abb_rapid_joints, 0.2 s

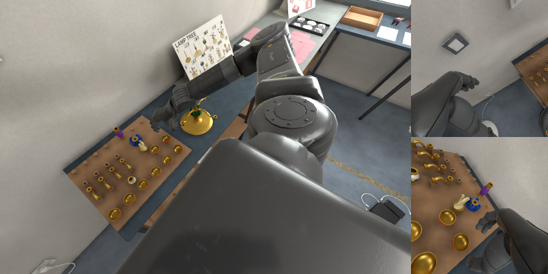R joints 72 69 -109 104 51 -23 31, 428 -310 92, 0 0 -100, 89 46 0, 53, tips 15 13 124, 24 81 125, 6 81 125, -10 40 66, -22 39 60. L joints 101 44 -58 94 83 -115 46, 445 242 541, -26 0 -97, -97 0 26, 96, tips 15 12 123, 21 -106 124, 4 -106 125, -13 -107 122, -28 -104 102. Torso joints 383. Base. Head -55 57. Camera 32 -58 702, 31 -45 -84, -82 -58 0
T_ROB_R: MoveAbsJ [72.2,68.6,-109.1,103.6,51.4,-22.8,31.2], vmax, fine, tool0;
T_ROB_R: g_MoveTo 53.4;
T_ROB_R: Set_thumb [15.0,12.9,124.0];
T_ROB_R: Set_index [23.6,81.3,125.4];
T_ROB_R: Set_middle [6.3,81.3,125.3];
T_ROB_R: Set_ring [-9.9,40.2,66.1];
T_ROB_R: Set_little [-21.5,39.1,59.8];
T_ROB_L: MoveAbsJ [101.3,44.4,-57.5,93.7,83.4,-115.1,45.7], vmax, fine, tool0;
T_ROB_L: g_MoveTo 96.0;
T_ROB_L: Set_thumb [15.0,12.0,123.1];
T_ROB_L: Set_index [21.1,-105.6,124.2];
T_ROB_L: Set_middle [4.0,-106.2,125.3];
T_ROB_L: Set_ring [-12.6,-106.9,121.5];
T_ROB_L: Set_little [-28.1,-104.4,102.2];
Set_torso [382.9];
Set_base [0.0,0.0,0.0];
Set_head [-54.9,57.0];

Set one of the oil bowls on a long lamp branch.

T_ROB_R: MoveAbsJ [71.7,68.4,-108.8,103.5,50.5,-22.8,31.9], vmax, fine, tool0;
T_ROB_R: g_MoveTo 53.7;
T_ROB_R: Set_thumb [15.1,12.7,124.0];
T_ROB_R: Set_index [23.6,81.5,125.4];
T_ROB_R: Set_middle [6.3,81.6,124.9];
T_ROB_R: Set_ring [-10.0,40.0,66.4];
T_ROB_R: Set_little [-21.2,38.9,60.2];
Set_base [-0.1,-0.1,0.0];
